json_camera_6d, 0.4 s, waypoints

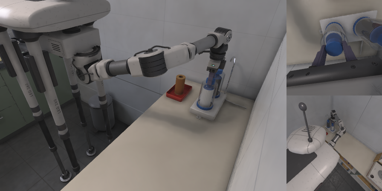R 345 -78 901, 0 82 58, 51 -49 70, 43. Base. Camera 658, 0 -82 -58
{"arm": {"position": [0.345, -0.078, 0.901], "rotation": [-0.858, -0.294, 0.421, 0.514, -0.495, 0.701], "gripper": 0.043}, "base": [0.000, 0.000, 0.000]}

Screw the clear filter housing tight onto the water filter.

{"arm": {"position": [0.344, -0.076, 0.901], "rotation": [-0.490, -0.502, 0.713, 0.872, -0.284, 0.400], "gripper": 0.033}, "base": [0.000, 0.000, 0.000]}
